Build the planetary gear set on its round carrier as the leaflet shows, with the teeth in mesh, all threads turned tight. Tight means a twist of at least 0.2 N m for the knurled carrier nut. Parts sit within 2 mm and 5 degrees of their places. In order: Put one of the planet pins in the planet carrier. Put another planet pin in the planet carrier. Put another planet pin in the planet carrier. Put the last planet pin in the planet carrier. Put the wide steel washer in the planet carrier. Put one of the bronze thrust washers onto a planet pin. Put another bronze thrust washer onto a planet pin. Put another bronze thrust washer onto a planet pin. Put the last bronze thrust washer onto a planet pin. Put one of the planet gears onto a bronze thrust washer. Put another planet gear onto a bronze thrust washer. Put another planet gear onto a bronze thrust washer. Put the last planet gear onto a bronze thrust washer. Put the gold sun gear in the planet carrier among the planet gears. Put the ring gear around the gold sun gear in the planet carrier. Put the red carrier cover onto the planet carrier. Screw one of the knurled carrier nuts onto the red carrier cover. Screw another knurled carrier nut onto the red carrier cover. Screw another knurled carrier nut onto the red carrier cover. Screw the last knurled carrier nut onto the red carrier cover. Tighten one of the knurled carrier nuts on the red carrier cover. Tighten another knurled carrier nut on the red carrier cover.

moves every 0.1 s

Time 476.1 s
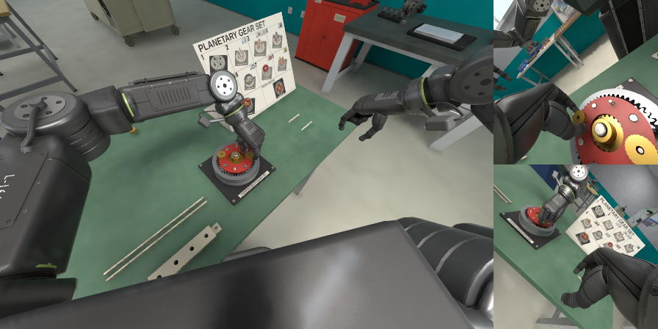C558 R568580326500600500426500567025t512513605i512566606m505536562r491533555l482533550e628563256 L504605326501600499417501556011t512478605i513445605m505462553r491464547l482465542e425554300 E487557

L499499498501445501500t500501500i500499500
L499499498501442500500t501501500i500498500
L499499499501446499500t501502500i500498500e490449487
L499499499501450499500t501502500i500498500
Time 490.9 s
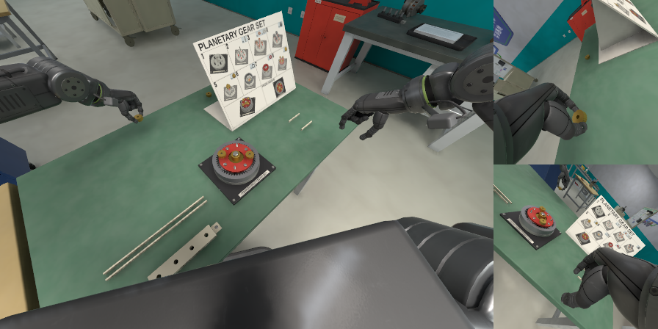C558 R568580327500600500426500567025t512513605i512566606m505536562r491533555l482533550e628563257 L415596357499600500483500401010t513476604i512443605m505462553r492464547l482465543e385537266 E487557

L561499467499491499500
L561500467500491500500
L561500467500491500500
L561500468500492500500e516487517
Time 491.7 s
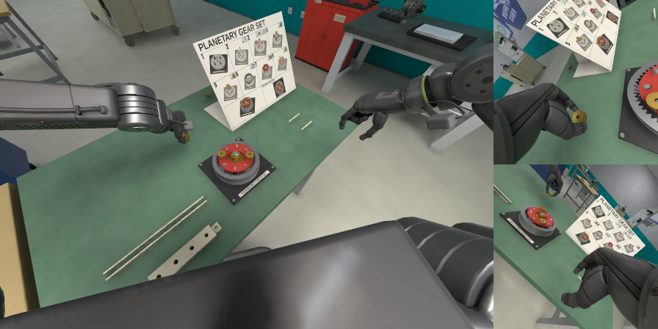C558 R568580327500600500426500567025t512513605i512566606m505536562r491533555l482533550e628563257 L458596335499600500505500400010t513476604i512443605m505462553r492464547l482465543e395527275 E487557

L560499468500491500500e543486534
L560500468500492499500e556476532
L560500468500492499500e569464526
L558500469499492500500e577459518
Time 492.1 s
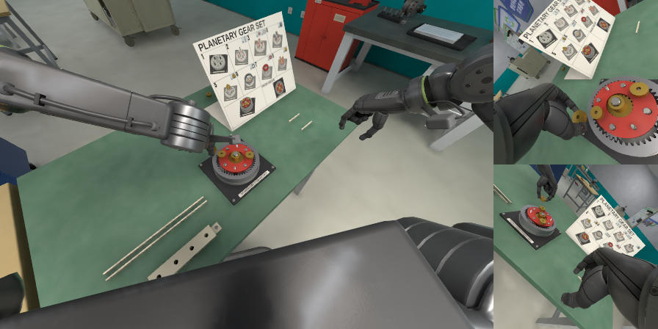C558 R568580327500600500426500567025t512513605i512566606m505536562r491533555l482533550e628563257 L480596324500600500515500401010t513476604i512443605m505462553r492464547l482465543e413519286 E487557

L553501471499492500500e573471513
L538508478500494500500e553489512
L522514486e532503511
L509512493500499499500
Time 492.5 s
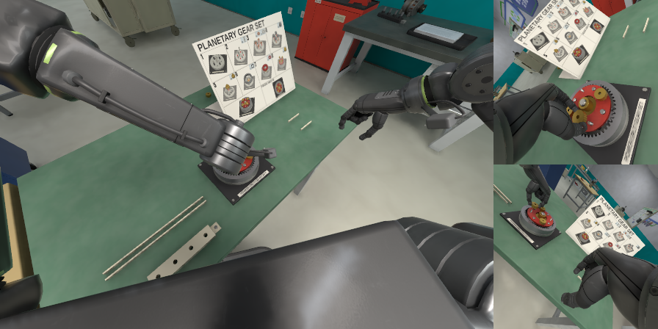C558 R568580327500600500426500567025t512513605i512566606m505536562r491533555l482533550e627563257 L492600317499600500522500402010t513476604i512443605m505462553r492464547l482465543e434513291 E487557

hold
hold
hold
L499500499
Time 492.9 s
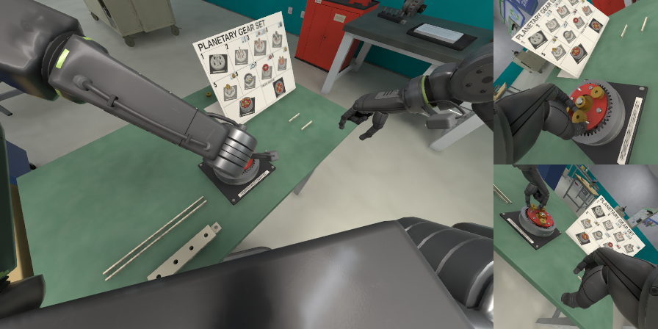C558 R568580327500600500426499567025t512513605i512566606m505536562r491533555l482533550e628563257 L493600317500600500522500402010t513476604i512443605m505462553r492464547l482465543e435514292 E487557

L499502499
L499504498
L499505498
L499505498
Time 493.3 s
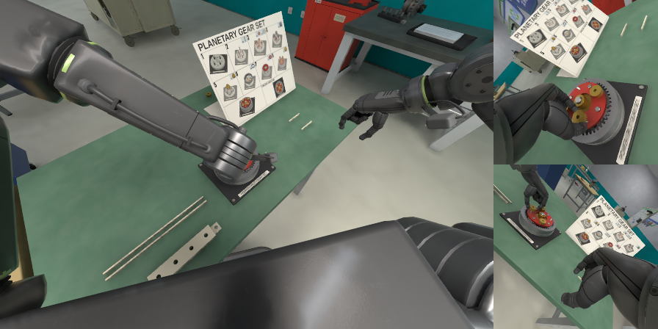C558 R568580327500600500426499567025t512513605i512566606m505536562r491533555l482533550e628563257 L493602317500600500522500402010t513476604i512443605m505462553r492464547l482465543e436514292 E487557

L499506498
L499506498
L500504499
hold
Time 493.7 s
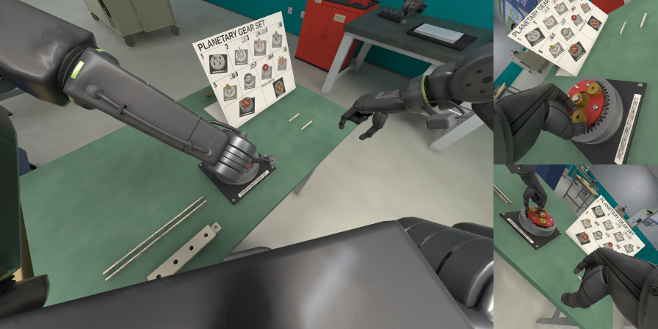C558 R568580327500600500426499567025t512513605i512566606m505536562r491533555l482533550e628563257 L493604317500600500522500402011t513476604i512444605m505462553r492464547l482465543e436516293 E487557

hold
L499500500
L499500501500504500500
L499500501500522500500
L499500500500544500500e456511494
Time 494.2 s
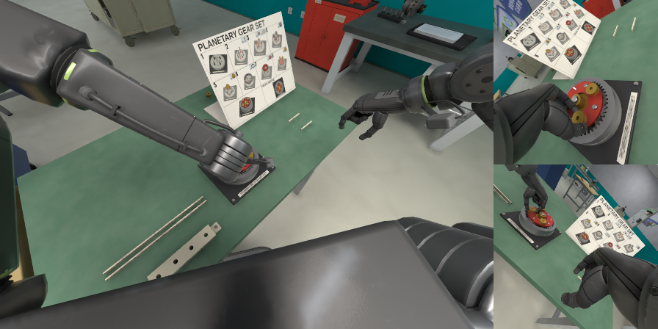C558 R568580327499600500426499567025t512513605i512566606m505536562r491533555l482533550e628563257 L493604317499600499508500400011t512477604i512445605m505462553r492464547l482465543e434516293 E487557

L499500500500559500500
L499500500500566499500e449506483
L499501499500567499500
L500501499500566499500e505467480
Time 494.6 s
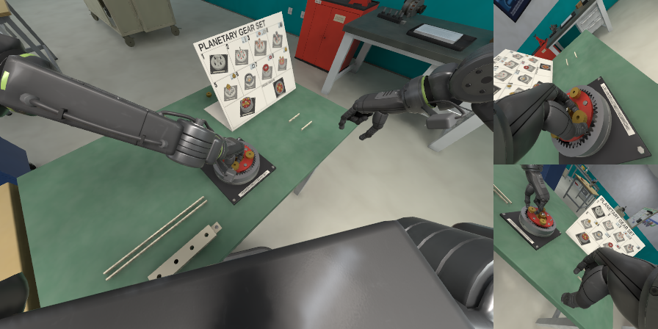C558 R568580327500600500426499567025t512513605i512566606m505536562r491533555l482533550e628563257 L493604317498600499435498424011t513477604i513445605m505462553r492464547l482465543e418518288 E487557

L501500499500557499500
L501498501501546498500e562451485
L501497502501538498500e547473493
L500498500500539499500e525495503
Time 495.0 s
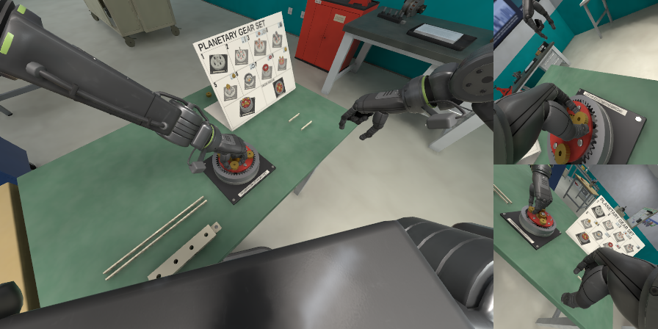C558 R568580327500600500426499567025t512513605i512566606m505536562r491533555l482533550e628563257 L493604317500600501404501471013t514480605i513448604m505462552r492464547l482465543e433503283 E487557

L499499499500549500500t499481495i502509497e511509511
L499500498500558501500e502522519
L499500498500565501500e495534525
L498500499500559501500e492539526
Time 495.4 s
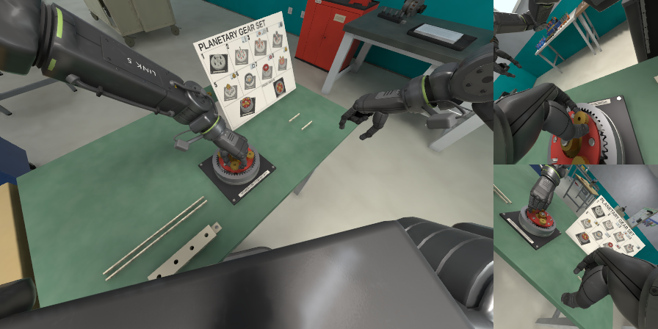C558 R568580327500600500426500567025t512513605i512566606m505536562r491533555l482533550e628563257 L494604316501600500408500539013t514480605i514447605m505462552r492464547l482465543e435508288 E487557

L498500500500539501500
L499500500500512501500t499488497i501506498e492516508
L500500500500479501500t499499500i500503500e480503496
L500500499500454500500t500503500i500501500
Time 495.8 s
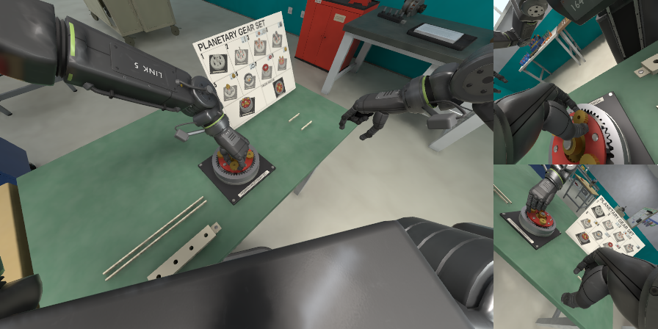C558 R568580326499600500426499567025t512513605i512566606m505536562r491533555l482533550e628563257 L493604317499600500411499545013t513480605i514445605m505462553r492464547l482465543e431515292 E487557

L500499500500439499500t500503500i500500499
L499499499500434499500t501503500i500499500
L499499499500433499500t501502500i500498500
L498499499501433500500
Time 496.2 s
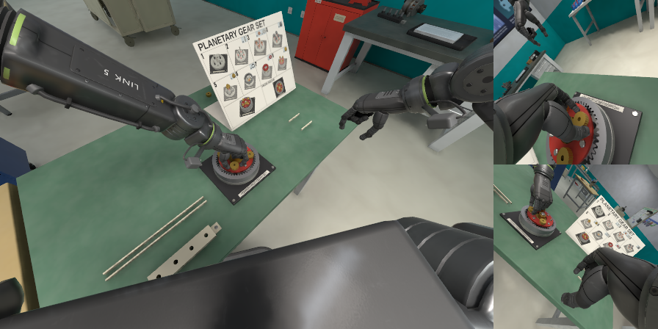C558 R568580326500600500426500567025t512513605i512566606m505536562r491533555l482533550e628563257 L494604317500600499405500468018t513484605i514444605m505462553r492464547l482465543e428507285 E487557

L498499499501433500500t501501500
L497499500501433500500e532483493
L497499500501433500500e522498504
L496500499500434501500t499493499i499502500m500501510r500502508l501503507e511515516
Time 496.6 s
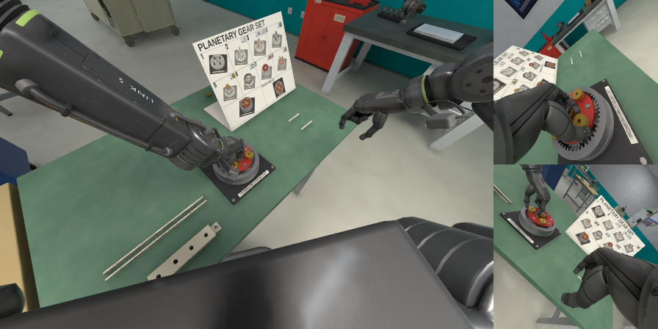C558 R568580327500600500426499567025t512513605i512566606m505536562r491533555l482533550e628563257 L493604318501600500458501409019t514485605i514443605m505462553r492464547l482465543e437501282 E487557

L496501497499434501500t499497499i499503500e504532528
L497501496499440501500i499503500r500501507e503539531
L498501496499460502500t500499500i500504500l500500502e503532524
Li500504500e503517512
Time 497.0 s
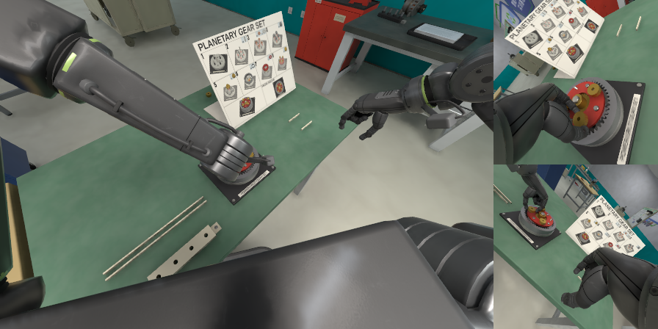C558 R568580327500600500426500567025t512513605i512566606m505536562r491533555l482533550e628563257 L492604317500600500520500402015t513482604i513446605m505463562r492466555l482468550e438511291 E487557

L500500497500495501500t500497500i500503500
Lt500491499i501507498m500500498r500500499l500499499
Lt501487497i502513496m500500497r500500497l500500498
L499500498500507500500t501486496i502515494l501500498
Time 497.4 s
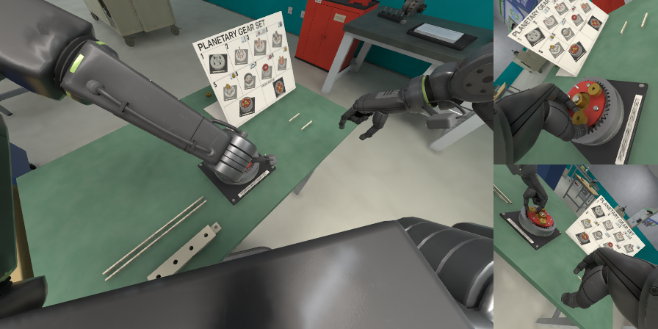C558 R568580326500600500426499567025t512513605i512566606m505536562r491533555l482533550e628563257 L493604317500600500522500402012t513479604i513446606m505463560r492466553l482467549e439512292 E487557

L500500499499527500500t502485496i503518494m500500497l501500498e465517503
L499500499499548500500t501485496m500500497r500500498l501500498e442525499
L499500499500561499500i503516495r500500498l500500498
L499500498501566499500m500500497r500500498l500500498e451507484
